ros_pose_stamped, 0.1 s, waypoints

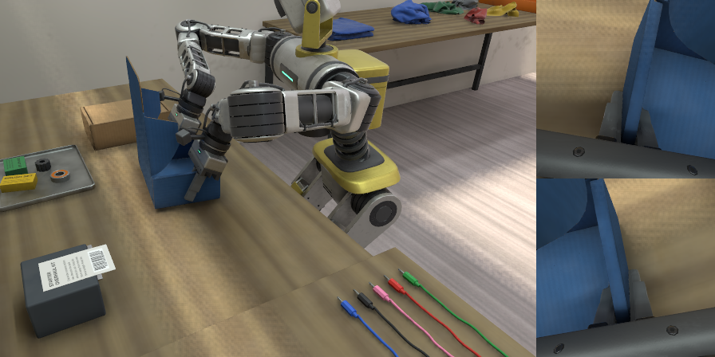R 405 -127 32, 49 4 -87, 8 -100 0, 9. L 390 103 33, 49 4 -87, 7 -100 0, 9. Base. Camera 506 1008 607, -28 -81 -51, -95 32 1
right_pose: {position: {x: 0.4053, y: -0.1272, z: 0.0315}, orientation: {x: -0.966, y: -0.036, z: -0.256, w: 0.011}}
right_gripper: {position: 0.0094}
left_pose: {position: {x: 0.3895, y: 0.1028, z: 0.0328}, orientation: {x: -0.967, y: -0.035, z: -0.254, w: 0.010}}
left_gripper: {position: 0.0094}
base: {forward: 0.0000, left: 0.0000, turn_left: 0.000}

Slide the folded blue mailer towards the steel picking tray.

right_pose: {position: {x: 0.4054, y: -0.1288, z: 0.0320}, orientation: {x: -0.966, y: -0.035, z: -0.255, w: 0.007}}
right_gripper: {position: 0.0074}
left_pose: {position: {x: 0.3896, y: 0.1030, z: 0.0333}, orientation: {x: -0.966, y: -0.037, z: -0.255, w: 0.010}}
left_gripper: {position: 0.0067}
base: {forward: 0.0305, left: 0.0024, turn_left: 0.166}
